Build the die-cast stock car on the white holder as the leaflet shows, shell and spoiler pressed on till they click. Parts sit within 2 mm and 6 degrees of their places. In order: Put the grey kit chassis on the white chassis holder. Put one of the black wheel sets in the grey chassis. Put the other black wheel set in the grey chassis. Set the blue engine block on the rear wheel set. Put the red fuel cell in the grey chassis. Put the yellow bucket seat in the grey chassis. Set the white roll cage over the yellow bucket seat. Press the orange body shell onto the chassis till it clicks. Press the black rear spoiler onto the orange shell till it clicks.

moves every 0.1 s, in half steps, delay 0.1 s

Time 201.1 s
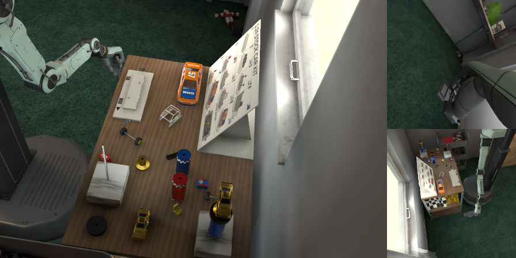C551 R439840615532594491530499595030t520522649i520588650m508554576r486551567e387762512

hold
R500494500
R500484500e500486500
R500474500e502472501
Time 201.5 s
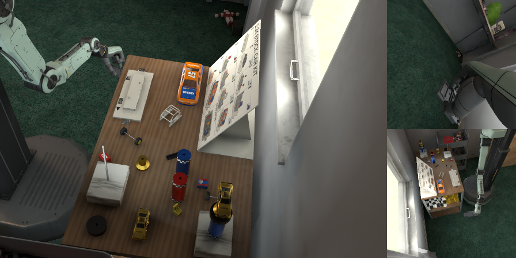C551 R439839615532594491530499595030t520522649i520588650m508554576r486551567e387762512

R500468500e500464503
R500462500e500462500
R500452500e500460497
R500446500e500460497
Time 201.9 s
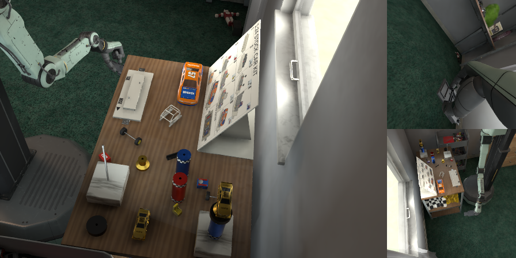C551 R439831615532594491530499595030t520522649i520588650m508554576r486551567e387755512

R500454500e500460500
R500456500e500460500
R500460500e500460500
R500460500e500460500
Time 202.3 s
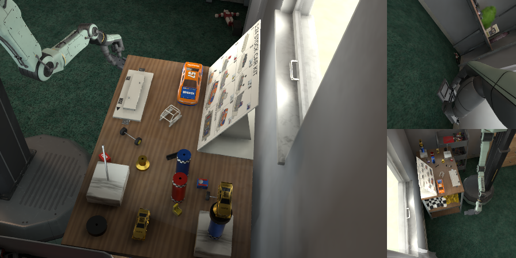C551 R439820615532594491530499595030t520522649i520588650m508554576r486551567e387746511

R500460500e500460500
R500460500e500460500
R500462500e500460500
R500458500e500460500
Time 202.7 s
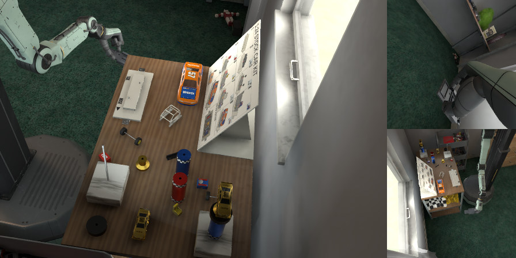C551 R439812615532594491530499595030t520522649i520588650m508554576r486551567e387738511

R500458500e500460500
R500458500e500460500
R500460500e500460500
R500460500t500521496e500460500
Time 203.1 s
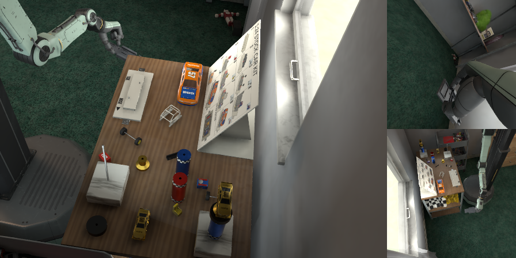C551 R439803615532594491530499595030t520522649i520588650m508554576r486551567e387729511

R501462498e500460500
R500460500e500460500
R498460499e500460500
R500460500e500458500
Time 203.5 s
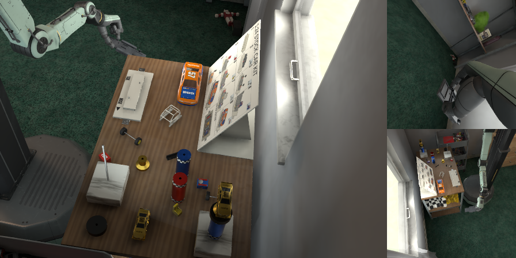C551 R439794615532594491530499595030t519522649i520588650m508554576r486551567e387720511

R500460500e500458500
R500456500e500460500
R500456500e500460500
R500460500e500460500
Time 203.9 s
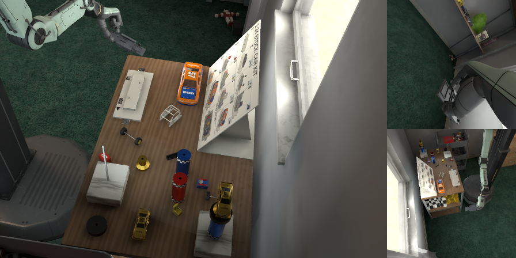C551 R439785615532594491530499595030t519522649i520588650m508554576r486551567e387711511

R500462500e500460500
R500466500e500460503
R500476500e502462504
R500486500e500476503
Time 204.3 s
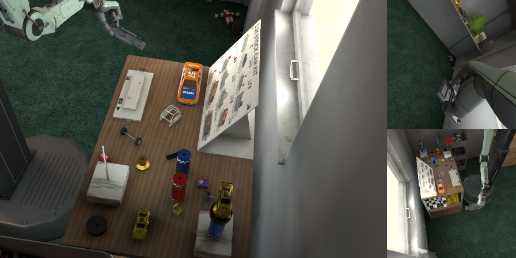C551 R439777615532594491530499595030t519522649i520588650m508554576r486551567e387702512

hold
hold
hold
hold
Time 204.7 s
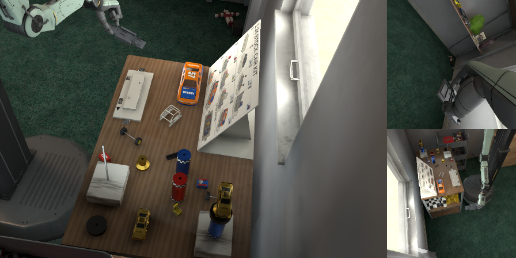C551 R439776615532594491530499595030t519522649i520588650m508554576r486551567e387699512

R500494497
R500476497
R500454500
R500430500
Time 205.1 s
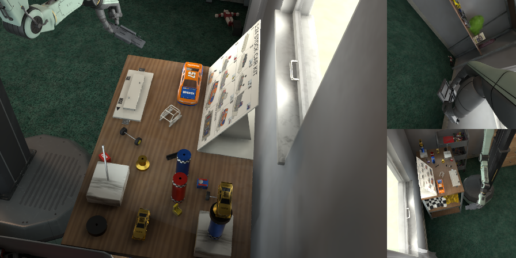C551 R439773615532594491530499595030t519522649i520588650m508554576r486551567e387699511

R502414497500502500500
R509414477498510499500
R518426454498520499500t503521496
R525446432498530496500
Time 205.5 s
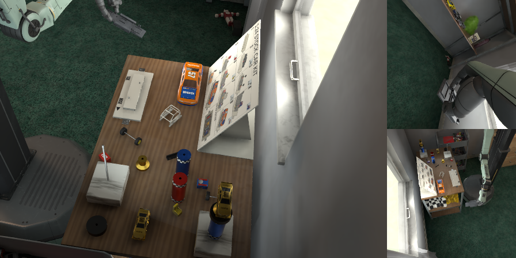C551 R440757613532594490533499594030t519522649i520588650m508554576r486551567e386700508

R532464420498536496500
R534476416496536495500
R534480416496536495500
R534484416496538495500
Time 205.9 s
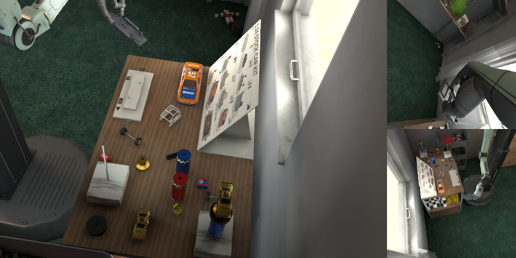C551 R446748596530594482554498584030t520522649i520588650m508554576r486551567e383702499

R534488416495538497500
R535490415493538495500
R535490415493538495500
R535492415495536497500
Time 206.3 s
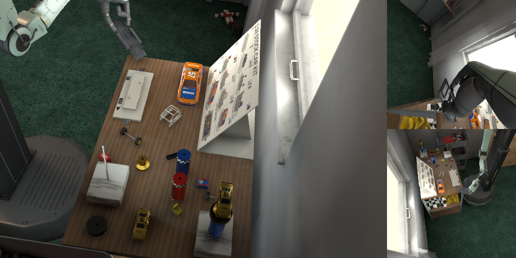C551 R454745575526592471578498563030t520522649i520588650m508554576r486551567e381703493

R534492416495536497500
R535494415493538495500t500521496
R535496415492538497500
R535498415492538497500
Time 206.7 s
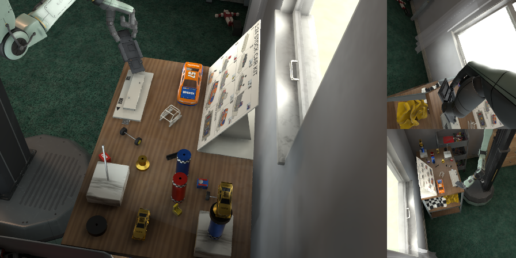C551 R461743556518591462592498540030t520522649i520588650m508554576r486551567e380703490

R535500415494536498500
R535502415494536498500
R537502416492536497500
R536504418492536497500
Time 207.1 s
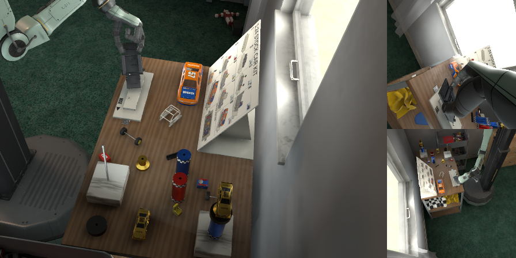C551 R468743537507589456599498513030t519522649i520588650m508554576r486551567e380703489

R532508423494534498500
R529514435494528498500
R522520447496522499500
R513526468497514498500
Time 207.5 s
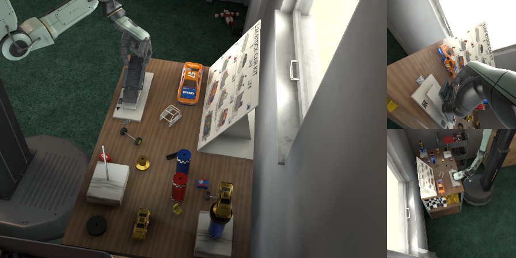C551 R475745521497588452599498490030t519522649i520588650m508554576r486551567e382703490

R506528487
R501518498
R500504500500500500500
hold
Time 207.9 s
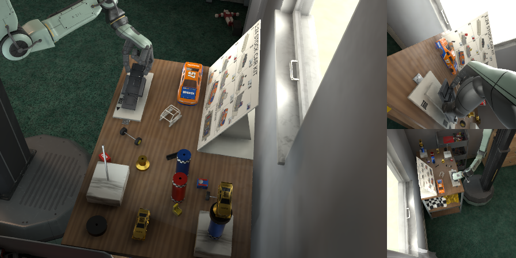C551 R476750518496587451599497486030t519522649i520588650m508554576r486551567e383703490

R500500500
hold
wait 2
R500508500497498500500
R500516500496498502500
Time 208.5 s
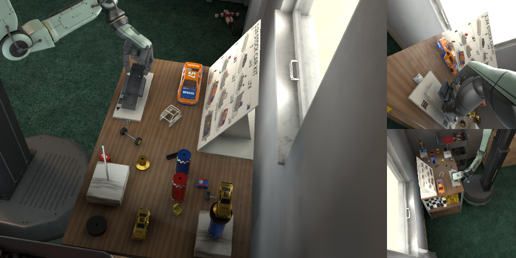C551 R476750519496587452599497486030t519522649i520588650m508554576r486551567e383703490

R502516501493498503500
R502512504494500501500
R500512503494500501500
R499510502
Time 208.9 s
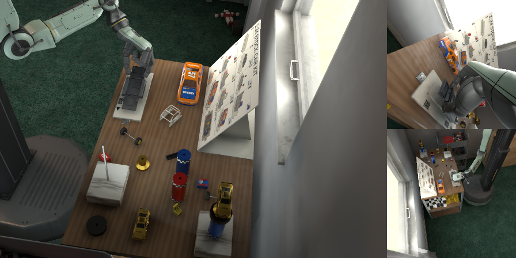C551 R476753519495585448599498487030t519522649i520588650m508554576r486551567e384703491

R499510502497500500500
R499508502497500500500
R502508501497500500500
R502508501497500500500
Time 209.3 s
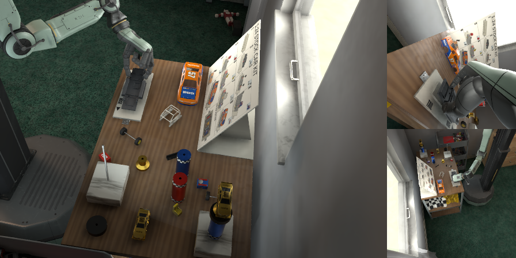C551 R476755519495584446599498487030t519522649i520588650m508554576r486551567e385702492

R500508503497500500500
R499508502497500500500
R499506502496500499500
R500506500
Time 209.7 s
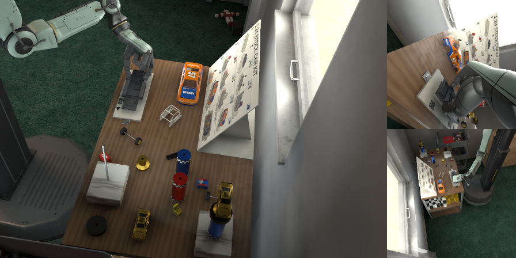C551 R476757519494583444599498487030t519522649i520588650m508554576r486551567e386702493

R502510501497500500500
R499510502497500500500
R499506502
hold
